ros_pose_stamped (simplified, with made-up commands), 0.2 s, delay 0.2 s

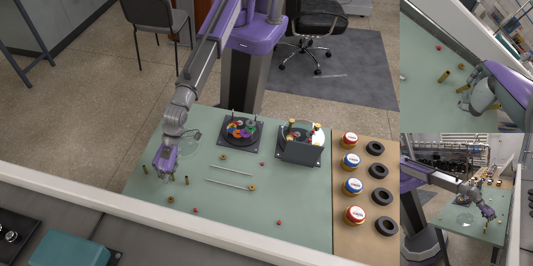R 815 169 32, 0 0 -100, 98 18 0, 5, tips 17 30 104, 18 65 104, 7 36 87, -9 31 78, -18 32 70. Base. Camera 1145 536 852, -52 -37 -77, -54 84 -4
pose: {position: {x: 0.8153, y: 0.1687, z: 0.0316}, orientation: {x: 0.639, y: 0.769, z: 0.000, w: 0.002}}
gripper: {position: 0.0053}
thumb: {thumb_x: 0.0175, thumb_y: 0.0304, thumb_z: 0.1038}
index: {index_x: 0.0183, index_y: 0.0649, index_z: 0.1044}
middle: {middle_x: 0.0067, middle_y: 0.0364, middle_z: 0.0865}
ring: {ring_x: -0.0087, ring_y: 0.0312, ring_z: 0.0781}
little: {little_x: -0.0183, little_y: 0.0324, little_z: 0.0701}
base: {forward: 0.0000, left: 0.0000, turn_left: 0.000}

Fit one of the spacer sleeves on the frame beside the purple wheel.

pose: {position: {x: 0.8153, y: 0.1686, z: 0.0302}, orientation: {x: 0.639, y: 0.769, z: 0.000, w: 0.002}}
gripper: {position: 0.0000}
thumb: {thumb_x: 0.0175, thumb_y: 0.0354, thumb_z: 0.1038}
index: {index_x: 0.0183, index_y: 0.0609, index_z: 0.1044}
middle: {middle_x: 0.0067, middle_y: 0.0363, middle_z: 0.0858}
ring: {ring_x: -0.0085, ring_y: 0.0308, ring_z: 0.0771}
little: {little_x: -0.0177, little_y: 0.0318, little_z: 0.0701}
